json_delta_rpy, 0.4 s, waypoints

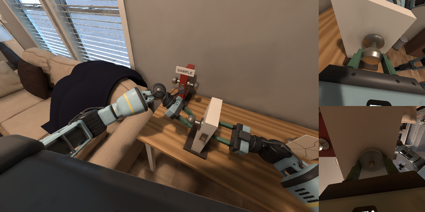R 451 -155 172, 24 97 0, -94 24 -23, 60. L 477 -54 167, -24 -84 -48, -97 25 5, 54. Base. Camera 145 20 576, 68 17 -71, 24 -97 0

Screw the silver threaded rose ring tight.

{"right": {"position": {"x": 3.0, "y": -1.5, "z": 0.8}, "rotation": {"roll": 17.4, "pitch": 50.7, "yaw": 8.2}, "grip": 0.47}, "left": {"position": {"x": -0.5, "y": -1.9, "z": 0.1}, "rotation": {"roll": -0.2, "pitch": -0.1, "yaw": -0.4}, "grip": 0.40}, "base": {"forward": 0.0, "left": 0.1, "turn_left": 0.0}}
